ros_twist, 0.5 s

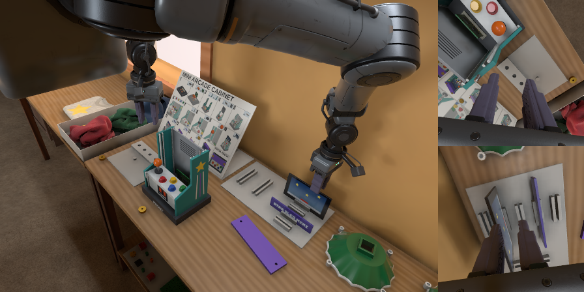R 535 -346 145, 0 0 -100, -100 7 0, 22. L 255 129 266, 1 -1 -100, -63 78 -1, 33. Base. Camera -122 -534 728, 58 55 -60, 71 -70 6

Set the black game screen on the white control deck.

right_twist: {linear: {x: 0.045, y: -0.013, z: -0.030}, angular: {x: 0.01, y: 0.01, z: 0.11}}
right_gripper: {position: 0.022}
left_twist: {linear: {x: 0.074, y: 0.228, z: -0.018}, angular: {x: -0.01, y: 0.00, z: 0.89}}
left_gripper: {position: 0.033}
cmd_vel: {linear: {x: 0.000, y: 0.000}, angular: {z: 0.000}}
